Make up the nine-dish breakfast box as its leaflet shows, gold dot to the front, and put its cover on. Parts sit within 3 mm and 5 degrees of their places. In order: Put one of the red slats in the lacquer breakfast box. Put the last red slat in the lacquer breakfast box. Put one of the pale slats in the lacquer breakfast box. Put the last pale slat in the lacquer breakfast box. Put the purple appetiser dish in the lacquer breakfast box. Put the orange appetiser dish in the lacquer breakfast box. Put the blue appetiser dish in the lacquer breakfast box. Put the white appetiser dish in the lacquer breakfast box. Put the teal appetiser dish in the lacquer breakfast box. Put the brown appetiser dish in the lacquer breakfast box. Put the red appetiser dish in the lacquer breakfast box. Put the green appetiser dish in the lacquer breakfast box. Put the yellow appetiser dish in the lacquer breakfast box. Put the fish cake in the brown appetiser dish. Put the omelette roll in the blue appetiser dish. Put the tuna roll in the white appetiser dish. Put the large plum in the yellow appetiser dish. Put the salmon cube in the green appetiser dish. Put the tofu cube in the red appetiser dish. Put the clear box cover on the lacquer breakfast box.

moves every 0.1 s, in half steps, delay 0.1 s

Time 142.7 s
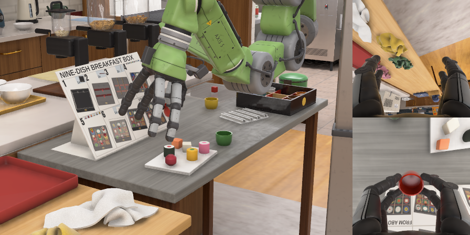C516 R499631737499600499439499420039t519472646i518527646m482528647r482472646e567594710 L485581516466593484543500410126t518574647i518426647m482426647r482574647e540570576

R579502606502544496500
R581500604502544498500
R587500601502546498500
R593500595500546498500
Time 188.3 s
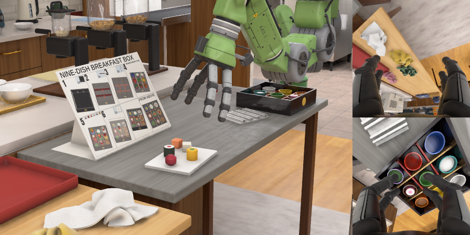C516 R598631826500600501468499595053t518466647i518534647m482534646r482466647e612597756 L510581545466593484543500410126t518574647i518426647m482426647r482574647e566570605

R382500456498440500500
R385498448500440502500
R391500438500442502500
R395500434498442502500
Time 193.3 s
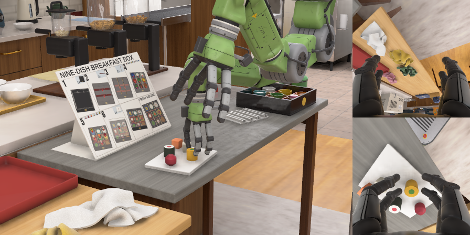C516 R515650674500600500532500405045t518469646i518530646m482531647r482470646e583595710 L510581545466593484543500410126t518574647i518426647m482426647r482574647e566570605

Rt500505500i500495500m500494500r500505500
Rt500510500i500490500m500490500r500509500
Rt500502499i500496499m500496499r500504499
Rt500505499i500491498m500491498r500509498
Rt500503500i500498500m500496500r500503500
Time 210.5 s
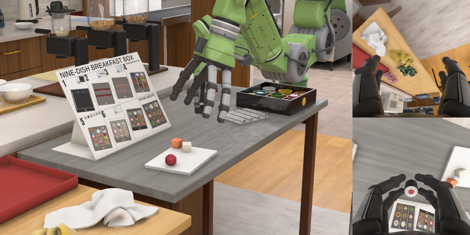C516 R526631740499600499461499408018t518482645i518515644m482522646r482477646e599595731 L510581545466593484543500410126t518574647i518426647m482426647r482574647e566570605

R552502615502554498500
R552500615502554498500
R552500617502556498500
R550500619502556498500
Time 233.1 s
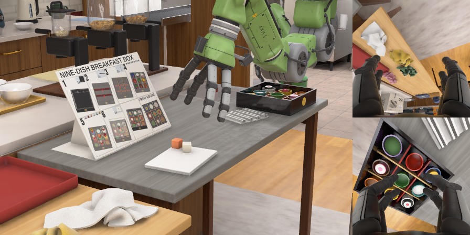C516 R592631832500600501400500491053t518466646i518534646m482535646r482466647e609595763 L510581545466593484543500410126t518574647i518426647m482426647r482574647e566570605

R418502418498410500500
R416502420496410500500
R414500421498410500500
R414500423498410502500
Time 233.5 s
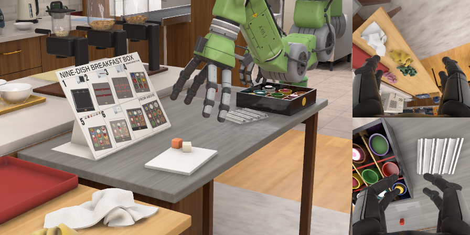C516 R574631815501600501427501432053t518466646i518534646m482535646r482466647e606595751 L510581545466593484543500410126t518574647i518426647m482426647r482574647e566570605

R412500425498410502500
R410502427498410500500
R408500427498410500500
R408500427498410502500
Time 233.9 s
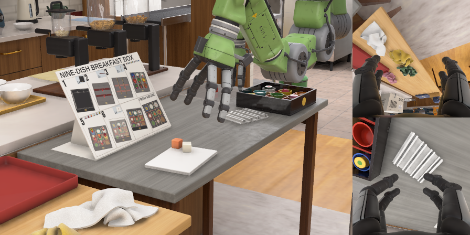C516 R554631799501600501485501401053t518466646i518534646m482535646r482466647e603594745 L510581545466593484543500410126t518574647i518426647m482426647r482574647e566570605

R412500423498412502500
R418498418498412502500
R429498408500410502500
R437498399498410502500
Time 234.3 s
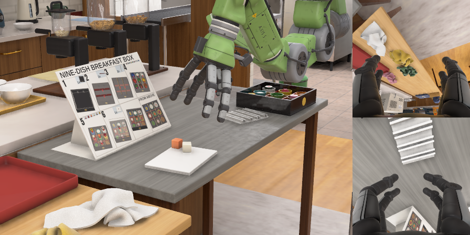C516 R534631779501600501556500417053t518466646i518534646m482535646r482466647e596591741 L510581545466593484543500410126t518574647i518426647m482426647r482574647e566570605

R442498391498412502500
R442498389498412502500
R442500387498410502500
R442498385498410502500
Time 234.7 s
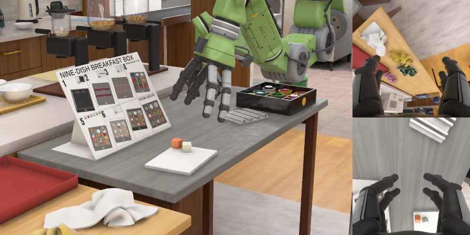C516 R523631759501600501592500461053t518466646i518534646m482535646r482466647e593590737 L510581545466593484543500410126t518574647i518426647m482426647r482574647e566570605

R442498383498412502500
R442498381498412502500
R440498379498412502500
R440498377498412502500
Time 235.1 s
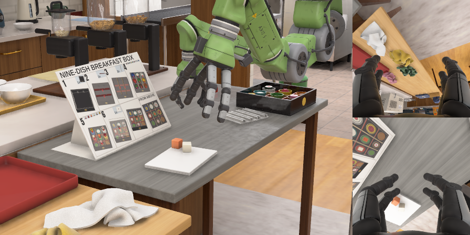C516 R508631730501600501594499534053t518466646i518534646m482535646r482466647e583586729 L510581545466593484543500410126t518574647i518426647m482426647r482574647e566570605

R442498375498412502500
R448502379498416502500
R461522406498434502500
R475542439498456502500
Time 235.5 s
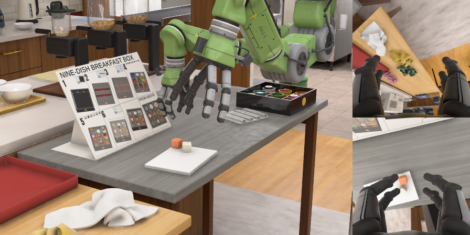C516 R498632708501600501563499578053t518466646i518534646m482535646r482466647e573582722 L510581545466593484543500410126t518574647i518426647m482426647r482574647e566570605

R489546471498478504500
R498536492
R502520502
Re498484500
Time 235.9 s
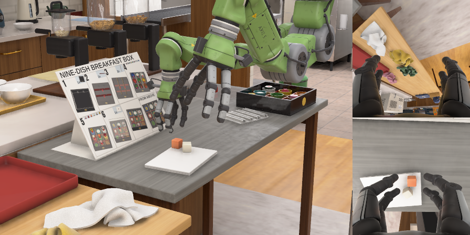C516 R495641702500600500551500586053t518466646i518534646m482535646r482466647e571583718 L510581545466593484543500410126t518574647i518426647m482426647r482574647e566570606

hold
hold
Re496484500
Re496484500
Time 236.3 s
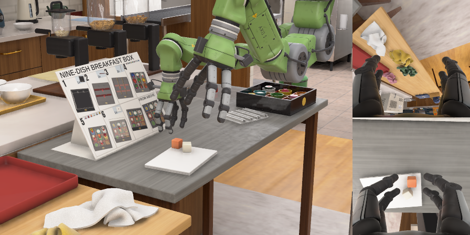C516 R495641702500600500551500586053t518466646i518534646m482535646r482466647e571582718 L510581545466593484543500410126t518574647i518426647m482426647r482574647e566570605

hold
R504498504
hold
hold
hold
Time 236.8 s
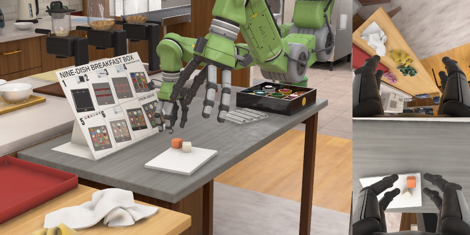C516 R495641702499600500551500586053t518466646i518534646m482535646r482466647e571583718 L510581545466593484543500410126t518574647i518426647m482426647r482574647e566570605

R502512500t500505500i500495500m500495500r500505500
R504524500
R504534500t500505500r500505500
R504536502i500497500m500497500r500503500
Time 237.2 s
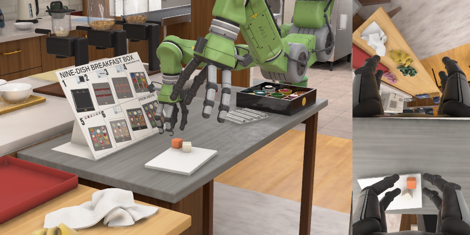C516 R495645702500600500551500586045t518470647i518531646m482531646r482469647e571584718 L510581545466593484543500410126t518574647i518426647m482426647r482574647e566570605

R504532502t500508499i500489498m500489498r500511498
R504522502t500502500i500497500m500497500r500503500
R502510500500500500500t500499500i500501500m500500501r500499500
Rm500504501
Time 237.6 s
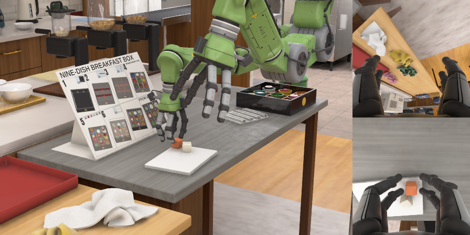C516 R495651702500600500551500586034t518475646i518524646m482525646r482476646e571585718 L510581545466593484543500410126t518574647i518426647m482426647r482574647e566570605

Rt500498500
hold
Rt500502500i500498500m500497500r500503500
Rt500508500i500492500m500495500r500508500
Rt500510500i500490500m500495500r500510500
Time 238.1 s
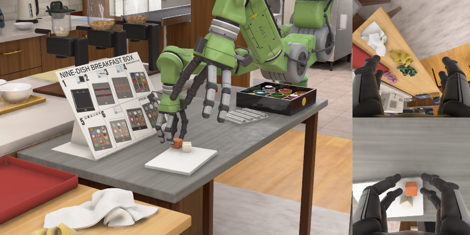C516 R495651702500600500551500586041t518472646i518528646m482528647r482472646e571585718 L510581545466593484543500410126t518574647i518426647m482426647r482574647e566570605

Rt500504500i500496500m500495500r500505500
Rt500504500i500496500m500495500r500504500
Ri500497500m500495500
Rt500503499i500496499m500496499r500504499
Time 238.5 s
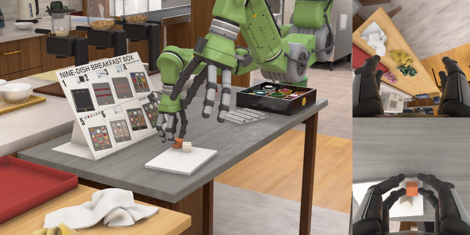C516 R495651702500600500551500586026t518479646i518521646m482522647r482480646e571585718 L510581545466593484543500410126t518574647i518426647m482426647r482574647e566570605

Rt500505498i500493498m500492497r500509497
hold
Rt500504499i500494498m500492497r500510497
hold
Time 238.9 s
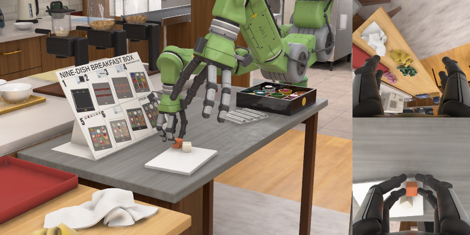C516 R495651702500600500551500586014t518485645i518515645m482521646r482481646e571585718 L510581545466593484543500410126t518574647i518426647m482426647r482574647e566570605

hold
Ri500499500
R502496502t500496502i500506503m500497500r500501500
R502482502m500496500
R504464502
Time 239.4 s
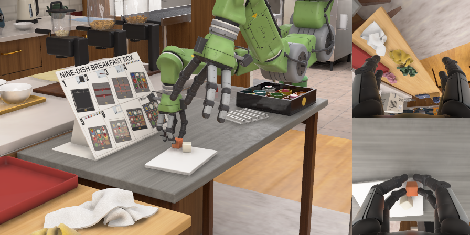C516 R495651702500600500551500586013t518485645i518514645m482521647r482480647e571585718 L510581545466593484543500410126t518574647i518426647m482426647r482574647e566570605

R504440502m500494500r500503500
R508424508500504500500t500499500
R520426535500510500500i500501500m500494499r500505500
R537440566500518498500
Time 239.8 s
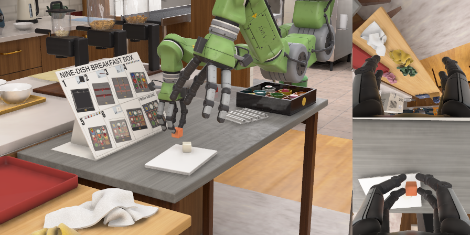C516 R496640703499600500552500585019t518483646i518517647m482520648r482479647e572583719 L510581545466593484543500410126t518574647i518426647m482426647r482574647e566570605

R551466595500526498500m500494498r500506499
R560488611500532498500r500507498
R566500618500534498500
R566500618500534498500m500493497r500508497
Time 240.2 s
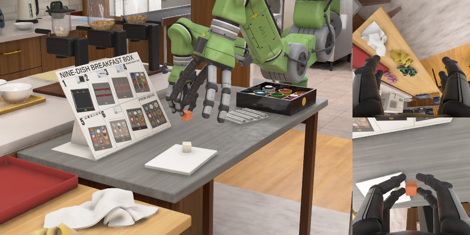C516 R507631724499600500569501573020t518482646i518518647m482519648r482479648e585585728 L510581545466593484543500410126t518574647i518426647m482426647r482574647e566570605

R566500618500534498500r500508497
R566502618502534498500r500508497
R566502616502534498500r500509497
R566500616500534498500m500492497r500509497
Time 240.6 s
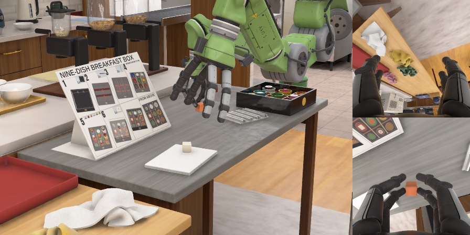C516 R520631748499600500584501554020t518482646i518518647m482520647r482480647e596587734 L510581545466593484543500410126t518574647i518426647m482426647r482574647e566570605

R566500618500536498500
R566502618502534498500m500491497r500509497
R566502618502534498500r500510496
R568502616502534498500m500490497
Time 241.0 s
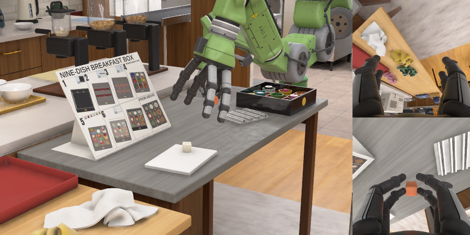C516 R532631769499600499594501534020t518482646i518518647m482520647r482480647e600587737 L510581545466593484543500410126t518574647i518426647m482426647r482574647e566570605

R570500614502534498500r500510496
R574500612502534498500
R581500606502536498500m500489497r500511497
R587500603500536498500
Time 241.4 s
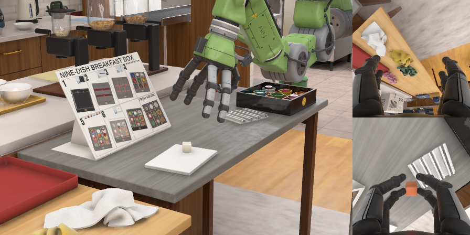C516 R546631793499600500600501510020t518482646i518518647m482520647r482480646e602586742 L510581545466593484543500410126t518574647i518426647m482426647r482574647e566570605

R593502595500534498500m500488497
R598500589502534498500r500512496
R602500585502534498500m500488496
R604500585502534498500m500487496
